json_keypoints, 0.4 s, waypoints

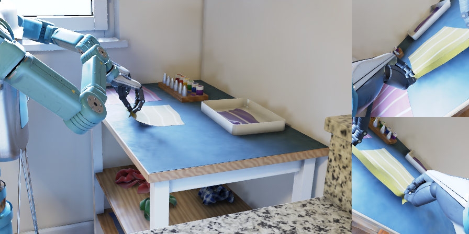R 495 63 60, 10 0 -100, 100 1 10, 0, tips 17 44 122, 23 55 125, 4 53 124. L 499 265 60, 8 1 -100, -100 -4 -8, 0, tips 16 -45 121, 20 -58 125, 4 -56 123. Base. Camera 192 -1375 508, 29 91 -31, 95 -30 2
{"right": {"points": [483.8, 62.8, 179.4, 485.5, 63.2, 59.0, 505.4, 63.3, 61.0], "thumb": [16.7, 43.9, 122.2], "index": [23.1, 54.6, 124.8], "middle": [4.0, 53.0, 123.6]}, "left": {"points": [489.2, 263.7, 179.9, 488.8, 264.5, 59.4, 508.7, 265.4, 61.0], "thumb": [15.7, -44.9, 121.4], "index": [19.8, -58.2, 124.7], "middle": [4.4, -55.5, 123.1]}, "base": [0.0, 0.0, 0.000]}

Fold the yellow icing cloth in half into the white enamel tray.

{"right": {"points": [493.1, 63.6, 232.1, 507.6, 63.3, 112.6, 527.2, 63.4, 116.6], "thumb": [18.1, 62.1, 113.2], "index": [20.3, 40.1, 118.4], "middle": [4.4, 48.2, 121.1]}, "left": {"points": [492.4, 262.1, 231.5, 505.7, 262.7, 111.8, 525.3, 263.1, 115.6], "thumb": [17.9, -62.0, 113.3], "index": [19.7, -42.8, 118.5], "middle": [3.9, -52.8, 121.7]}, "base": [0.1, 0.0, 0.000]}
